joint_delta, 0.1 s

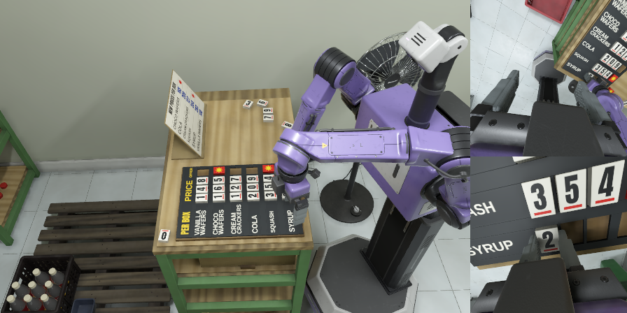R joints 147 -16 12 131 30 -18 19, 358 -161 45, 0 0 -100, -35 -94 0, 33. L joints 159 3 28 78 20 -102 58, 500 100 404, 0 0 -100, 0 -100 0, 94. Torso joints 786. Base. Camera 801 624 1262, -20 -63 -75, -93 35 -5

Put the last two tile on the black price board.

R498500500499500501499490 L499499500498501499500500 B500500500
